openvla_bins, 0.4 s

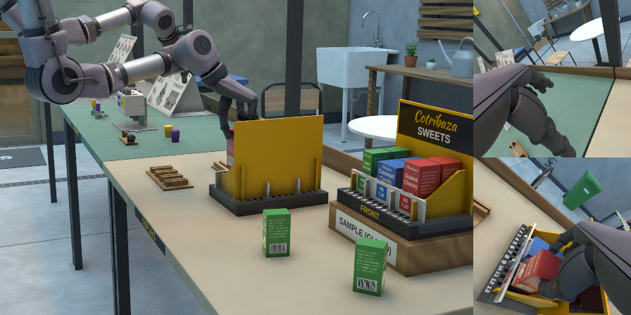R 9 -57 1398, 3 99 17, 96 -7 26, 25, tips 15 19 124, 23 73 125, 5 45 63, -12 42 56, -28 39 52. L -139 -253 1814, 19 91 36, -25 40 -88, 96, tips 15 12 123, 26 -105 124, 5 -106 125, -16 -106 122, -40 -102 103. Base. Camera 460, 1 -97 -25

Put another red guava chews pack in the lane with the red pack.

127 149 133 128 128 128 26 128 128 128 128 128 128 128 128 128 128 128 128 128 128 128 128 128 128 128 128 128 255 128 128 128 128 128 128 128 128 128 128 128 128 128 128 128 128 128 128
